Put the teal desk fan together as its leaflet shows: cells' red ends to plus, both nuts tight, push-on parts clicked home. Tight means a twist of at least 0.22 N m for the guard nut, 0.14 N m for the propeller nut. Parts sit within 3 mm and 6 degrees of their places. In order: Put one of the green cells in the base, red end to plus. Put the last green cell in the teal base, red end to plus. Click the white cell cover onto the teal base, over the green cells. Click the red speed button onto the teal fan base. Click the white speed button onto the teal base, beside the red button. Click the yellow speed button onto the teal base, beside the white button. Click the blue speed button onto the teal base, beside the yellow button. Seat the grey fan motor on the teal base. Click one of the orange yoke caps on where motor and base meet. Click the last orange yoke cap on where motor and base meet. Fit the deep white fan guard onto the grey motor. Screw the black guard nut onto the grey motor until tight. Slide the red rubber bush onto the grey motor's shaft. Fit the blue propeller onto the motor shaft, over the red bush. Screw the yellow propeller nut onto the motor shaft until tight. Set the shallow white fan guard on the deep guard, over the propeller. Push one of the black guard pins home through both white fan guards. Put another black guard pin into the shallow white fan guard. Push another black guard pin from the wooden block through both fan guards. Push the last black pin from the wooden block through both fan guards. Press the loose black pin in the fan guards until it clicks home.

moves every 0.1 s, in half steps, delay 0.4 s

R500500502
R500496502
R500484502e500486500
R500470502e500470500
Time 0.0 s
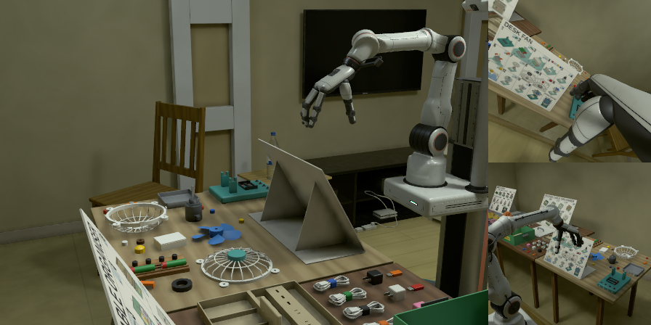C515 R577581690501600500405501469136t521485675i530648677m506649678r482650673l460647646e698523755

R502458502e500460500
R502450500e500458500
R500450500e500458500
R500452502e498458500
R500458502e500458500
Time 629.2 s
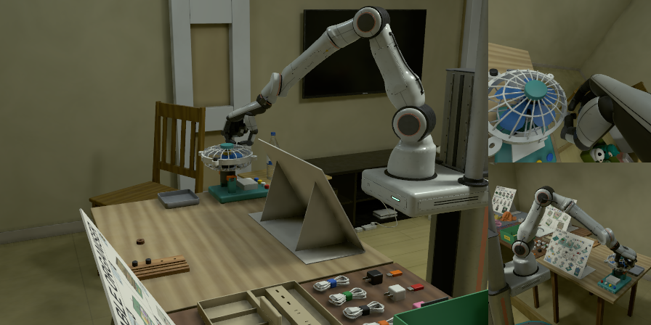C515 R494615738488599495408491538006t524547654i525585656m509562596r486559586l469557578e607498686

Rr500499502l501500502
R502496500r500499502l501500502
R502492500
R504486502r500499502l500499502
R504482504
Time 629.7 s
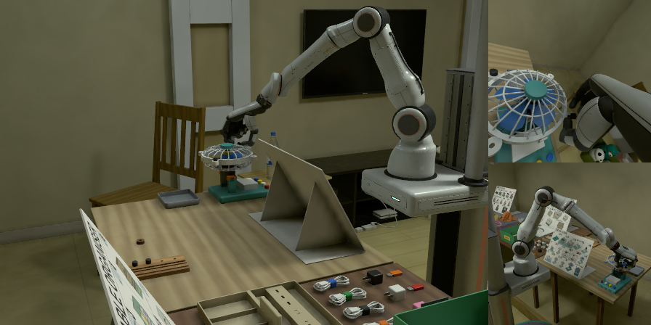C515 R493615738488599495408491538013t524542655i525591657m509561604r486559591l469557581e607498686

R504484504r500499501l501499501
R502490500l501499501
hold
R502498498
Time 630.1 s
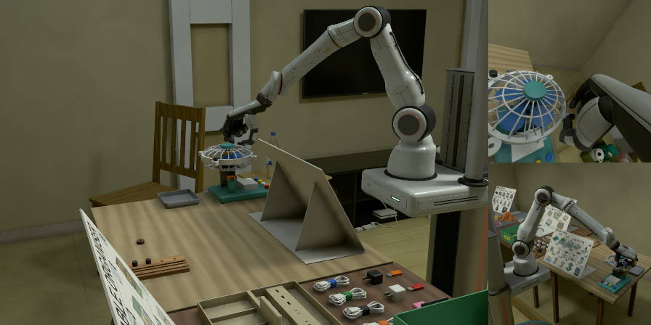C515 R494613739488599495408491538013t524542655i525592657m509562605r486558594l469556584e608498686

hold
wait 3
R502492498
R502484498
R502480500
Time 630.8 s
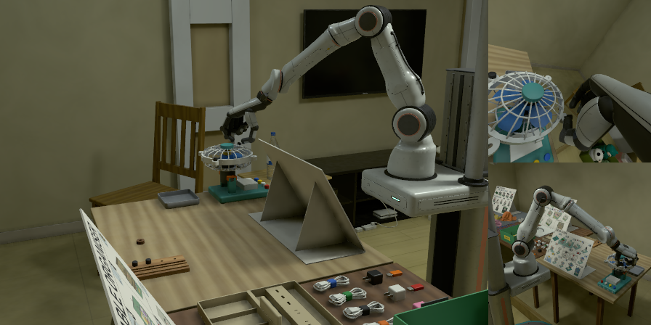C515 R494612739488599495408491538013t524542655i525592657m509562605r486557594l470555585e608497686

R504480502
R510482507
R515484511
R521486518
R521488520
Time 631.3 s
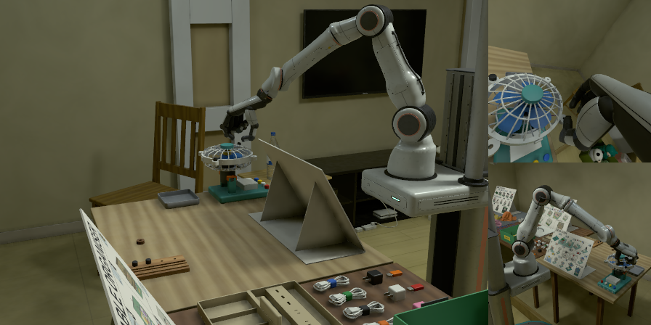C515 R494609739488599495408491538013t524542655i525592657m509562605r486557594l470555585e609497685

R519490517
R515494511
R510496507
hold
